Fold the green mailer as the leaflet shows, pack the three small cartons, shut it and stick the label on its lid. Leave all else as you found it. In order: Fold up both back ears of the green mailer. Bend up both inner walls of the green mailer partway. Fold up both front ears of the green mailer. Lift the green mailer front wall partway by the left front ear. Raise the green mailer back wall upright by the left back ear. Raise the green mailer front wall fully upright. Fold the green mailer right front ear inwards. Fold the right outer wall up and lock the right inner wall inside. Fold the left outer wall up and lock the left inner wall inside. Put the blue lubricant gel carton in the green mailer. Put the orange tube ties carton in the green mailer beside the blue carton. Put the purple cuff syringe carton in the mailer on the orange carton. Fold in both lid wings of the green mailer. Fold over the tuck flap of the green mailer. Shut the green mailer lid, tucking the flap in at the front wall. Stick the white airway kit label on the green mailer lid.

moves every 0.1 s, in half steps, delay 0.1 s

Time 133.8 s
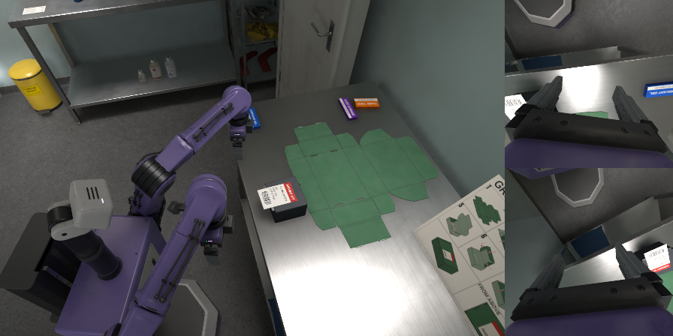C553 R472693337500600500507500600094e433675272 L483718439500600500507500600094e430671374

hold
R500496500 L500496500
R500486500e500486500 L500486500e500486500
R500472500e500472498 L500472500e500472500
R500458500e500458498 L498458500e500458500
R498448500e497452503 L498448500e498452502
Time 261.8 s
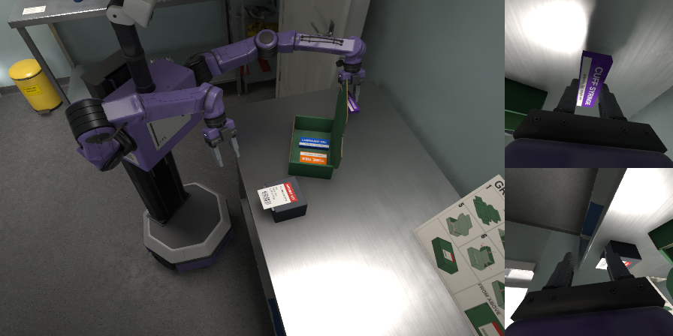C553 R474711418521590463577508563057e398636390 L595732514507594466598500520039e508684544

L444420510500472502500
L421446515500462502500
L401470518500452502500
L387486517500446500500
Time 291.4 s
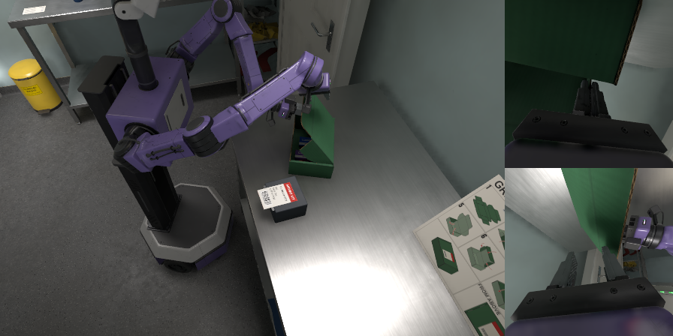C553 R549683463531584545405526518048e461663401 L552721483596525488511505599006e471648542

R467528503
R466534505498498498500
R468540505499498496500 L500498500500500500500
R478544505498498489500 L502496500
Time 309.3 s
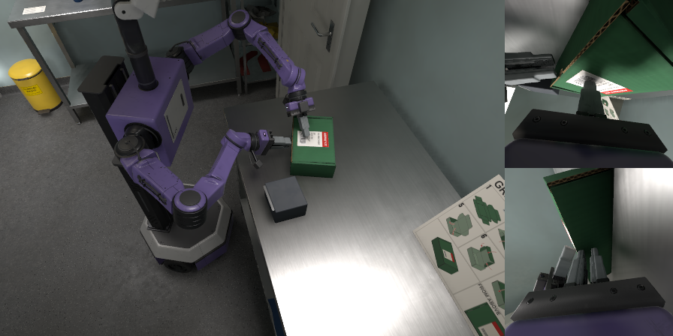C553 R527732455592532524466594504012e451696364 L542725458523570433595499532000e482673564

R468482505 L479464501
R468484505 L494462499
L498480500
hold
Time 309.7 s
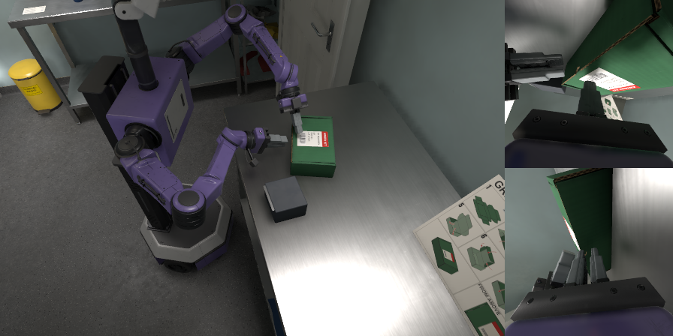C553 R523729456592532524466594504012e450695363 L536721459522570433595500532000e480670566

L502500500
hold
hold
hold
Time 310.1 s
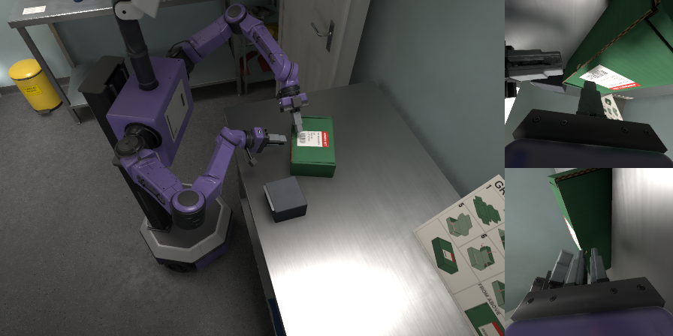C553 R523729456592532524466594504012e450695363 L536721459522571433595500531000e480669566

hold
L500500498
hold
hold
hold
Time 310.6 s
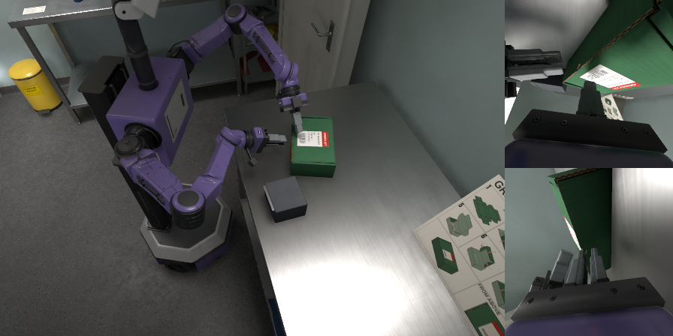C553 R523729456592532524466594504012e450695363 L536720458522571433595500531000e480669566

R491472484500500500540e483490486 L490476533500500500540e484502533
R482442469500500500540e464476471 L480454567500500500540e467502562
R476420460500500500530e448464459 L475436593500500500540
R474416461e446462465 L470434596500500500520
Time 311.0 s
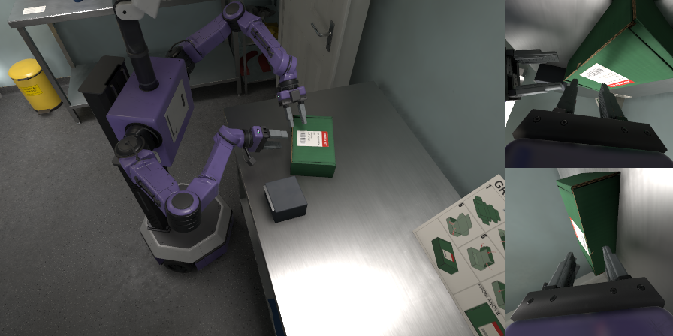C553 R521723452592532524466594504052e447693361 L535716466522571433595500532054e477669571

R477418458e444464469 L472436594
R479424458e444472469 L476442587
R486448472 L484460560
R492474488 L491480529
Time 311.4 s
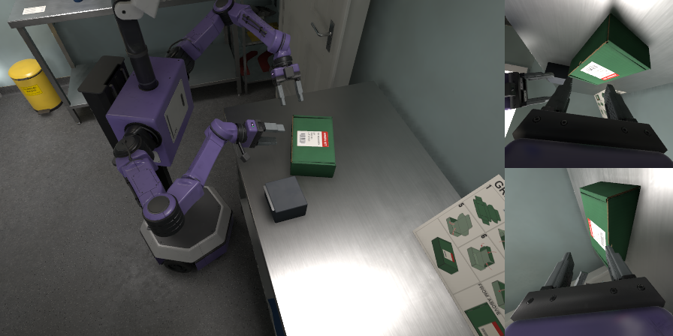C553 R517708445592532524466594504060e436687354 L530704482523570433595500532060e467670584

L498496508
hold
hold
hold
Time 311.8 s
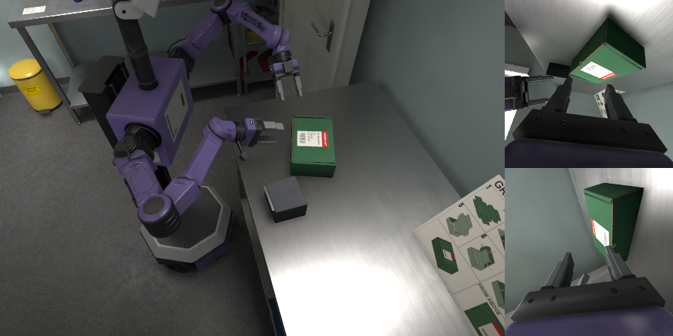C553 R516707444592532524466594504060e434686353 L529703484522571433595500532060e465671587

hold
hold
hold
hold
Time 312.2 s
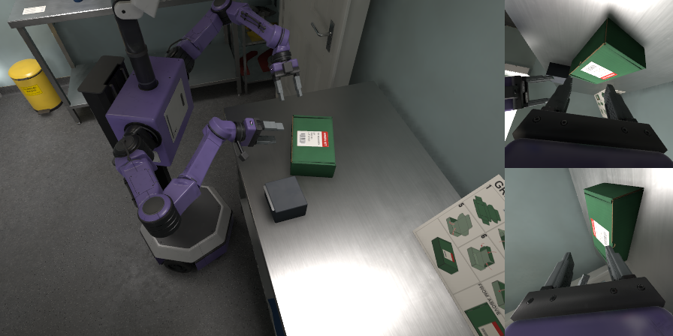C553 R516707444592532524466594504060e434686353 L529703484522571433595500532060e465671587

hold
hold
hold
hold
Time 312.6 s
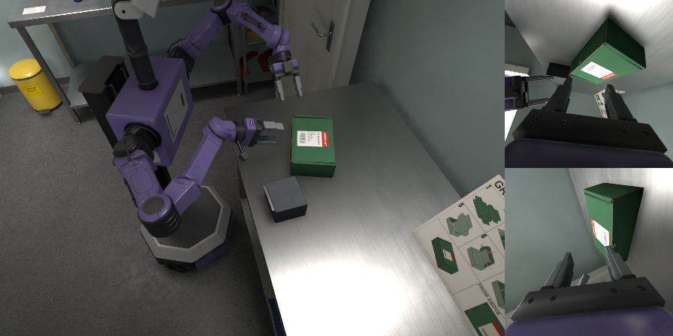C553 R516707444592532524466594504060e434686353 L529703484522571433595500532060e465671587

hold
hold
hold
hold
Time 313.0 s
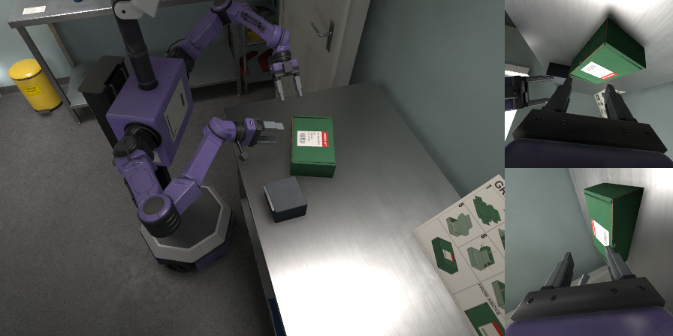C553 R516707444592532524466594504060e434686353 L529703484522571433595500532060e465671587

done
